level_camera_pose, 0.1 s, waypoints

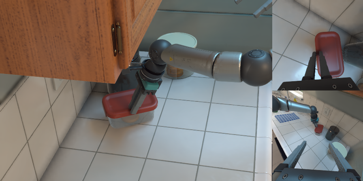R 311 586 1290, -78 53 -34, -48 -15 86, 80. L -59 814 1100, -40 91 12, -27 -24 93, 11. Camera 1813, -3 56 83, 100 6 0
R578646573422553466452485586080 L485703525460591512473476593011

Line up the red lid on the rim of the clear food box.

L484704527462591513473475593000
